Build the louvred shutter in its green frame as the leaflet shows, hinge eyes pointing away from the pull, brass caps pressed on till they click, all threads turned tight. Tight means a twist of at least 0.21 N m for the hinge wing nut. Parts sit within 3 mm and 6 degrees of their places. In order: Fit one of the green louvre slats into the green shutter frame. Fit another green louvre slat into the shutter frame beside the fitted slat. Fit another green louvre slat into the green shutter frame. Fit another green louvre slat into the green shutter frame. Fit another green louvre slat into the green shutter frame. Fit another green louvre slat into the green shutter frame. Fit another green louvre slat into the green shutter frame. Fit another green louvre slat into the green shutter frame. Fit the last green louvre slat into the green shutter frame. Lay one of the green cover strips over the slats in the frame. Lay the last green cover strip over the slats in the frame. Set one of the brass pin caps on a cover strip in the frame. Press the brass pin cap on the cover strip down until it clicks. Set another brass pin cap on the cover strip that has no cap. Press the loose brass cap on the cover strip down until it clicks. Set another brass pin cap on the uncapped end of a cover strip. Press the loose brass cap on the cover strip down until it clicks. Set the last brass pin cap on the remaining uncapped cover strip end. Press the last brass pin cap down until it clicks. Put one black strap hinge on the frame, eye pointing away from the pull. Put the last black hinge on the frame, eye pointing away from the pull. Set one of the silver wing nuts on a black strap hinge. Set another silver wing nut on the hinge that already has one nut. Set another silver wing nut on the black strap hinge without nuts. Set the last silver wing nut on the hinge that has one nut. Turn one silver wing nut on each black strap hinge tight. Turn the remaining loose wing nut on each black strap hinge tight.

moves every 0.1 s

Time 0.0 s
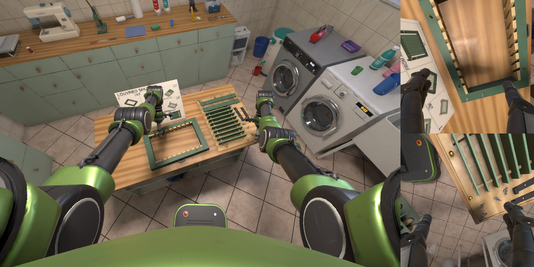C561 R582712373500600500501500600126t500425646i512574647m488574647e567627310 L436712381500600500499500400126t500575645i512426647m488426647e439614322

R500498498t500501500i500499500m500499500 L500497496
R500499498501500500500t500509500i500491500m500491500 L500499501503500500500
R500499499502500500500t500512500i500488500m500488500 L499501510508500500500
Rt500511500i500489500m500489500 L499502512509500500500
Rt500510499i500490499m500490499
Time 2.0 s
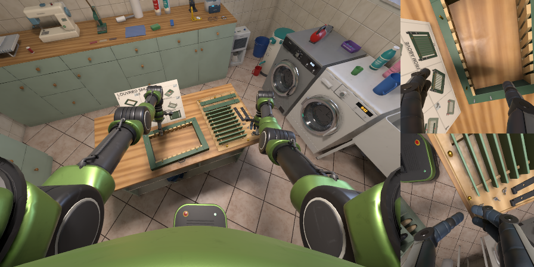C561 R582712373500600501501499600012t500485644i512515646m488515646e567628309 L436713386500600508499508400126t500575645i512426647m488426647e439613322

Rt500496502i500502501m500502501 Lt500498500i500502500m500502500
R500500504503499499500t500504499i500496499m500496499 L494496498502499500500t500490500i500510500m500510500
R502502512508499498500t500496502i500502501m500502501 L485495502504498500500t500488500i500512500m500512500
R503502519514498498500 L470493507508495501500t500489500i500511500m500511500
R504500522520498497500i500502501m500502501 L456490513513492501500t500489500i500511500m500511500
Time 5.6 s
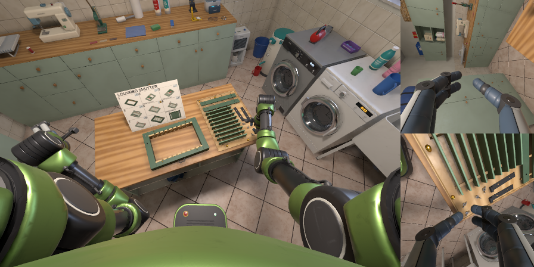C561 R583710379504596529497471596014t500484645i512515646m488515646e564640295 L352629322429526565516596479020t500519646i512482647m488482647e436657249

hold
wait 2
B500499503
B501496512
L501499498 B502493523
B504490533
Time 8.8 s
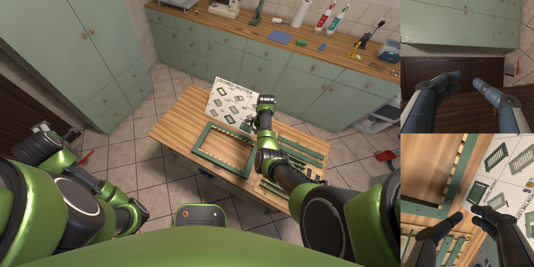C561 R583710379504596529497471596014t500484645i512515646m488515646e564640295 L352629322429526565516596479020t500519646i512482647m488482647e436657249

hold
hold
R500500499 L500500498
R500505499e500505502 L500505499e500506501
R500514499e500513502 L500514499e499514501
R500523499e500521501 L501523499e501522500
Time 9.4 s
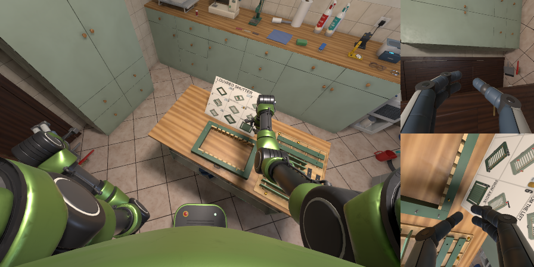C561 R583710379504596529497471596014t500484645i512515646m488515646e564641295 L352629322429526565516596479020t500519646i512482647m488482647e436658249

R500529499e500524502 L501530499e503526498
R500530499e500525502 L500531499e503527498
R500528499e500525502 L500528499e501526499
R500526499e500525502 L500525498e500526500
R500523499e500525501 L500523498e498526502
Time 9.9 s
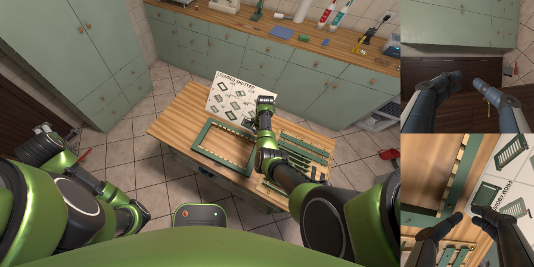C561 R583712379504596529497471596014t500484645i512515646m488515646e564641295 L352631322429526565516596479020t500519646i512482647m488482647e437658248

R501518499e500525500 L500518498e495525505
L500510499
hold
R500499499
hold
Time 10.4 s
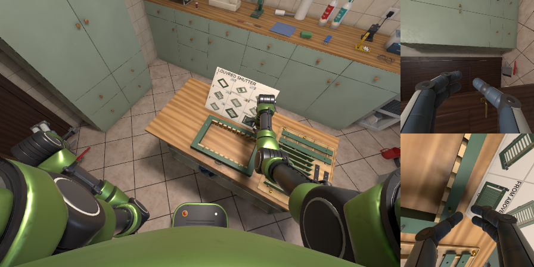C561 R583710379504596529497471596014t500484645i512515646m488515646e564640295 L352629322429526565516596479020t500519646i512482647m488482647e436657249

hold
hold
R502500493502506500500
R504500487504513500500
R508501475507524501500
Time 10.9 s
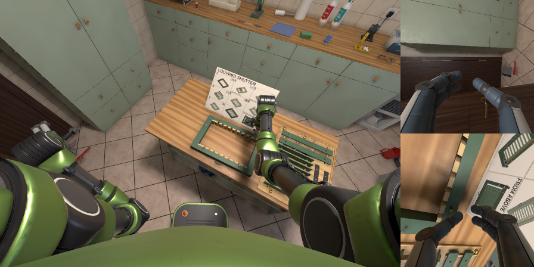C561 R584710377506595530503470595014t500484645i512515646m488515646e564642292 L352629322429526565516596479020t500519646i512482647m488482647e436657249

R511500467510533501500
R514501458509543502500
R516501454507549504500
R517501452504553507500
R518501451501554509500
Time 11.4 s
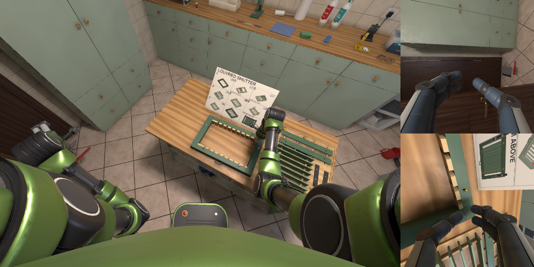C561 R590711361523592532559461571014t500484645i512515646m488515646e563652273 L352629322429526565516596479020t500519646i512482647m488482647e436657250

R519501451497554511500
R520501450494554512500
R520501449492554513500
R521501447492554513500
R521501446494554512500
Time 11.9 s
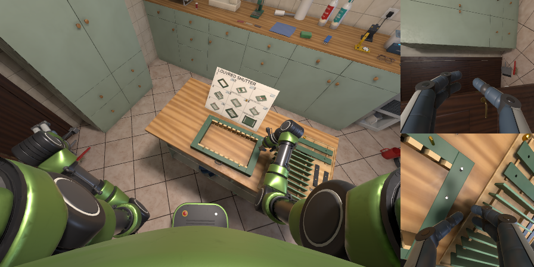C561 R599711339521598505598478505014t500484645i512515646m488515646e563655261 L352629322429526565516596479020t500519646i512482647m488482647e436657249

R521501446496554510500
R521501447499554507500
R520501447501554505500
R520501447503555503500
R520501447504555502500
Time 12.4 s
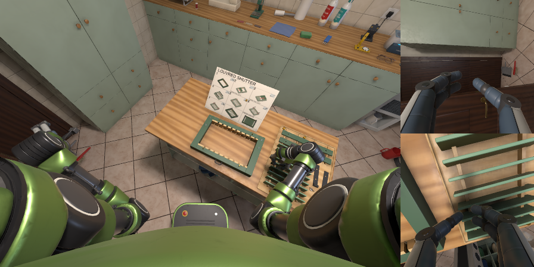C561 R608712315507599492572489431014t500484645i512515646m488515646e557657246 L352629323429526565516596479020t500519646i512482647m488482647e436657250

R520501447504555501500
R520500447504555501500
R519500447504555500500
R519500447504554499500
R518499451503550498500
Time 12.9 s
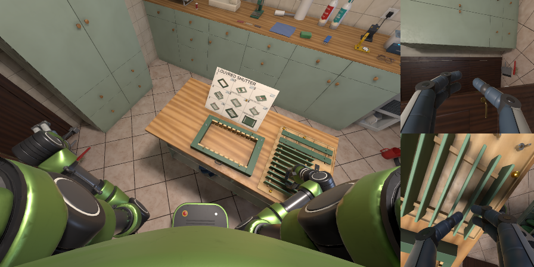C561 R616712293499600497497497400014t500484645i512515646m488515646e541656236 L352629323429526565516596479020t500519646i512482647m488482647e436657250

R516498456502544498500
R512500467502534498500
R509503478501523498500
R505504488500512499500
hold
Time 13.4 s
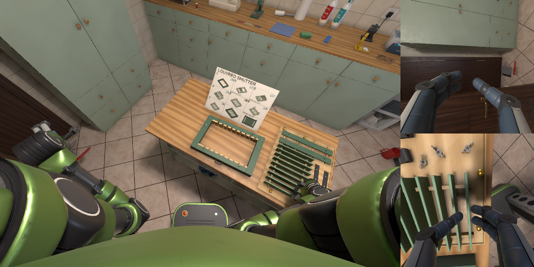C561 R622712280500600500451500413014t500484645i512515646m488515646e532655235 L352629323429526565516596479020t500519646i512482647m488482647e436657250

hold
hold
hold
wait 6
R500506500
R500513500
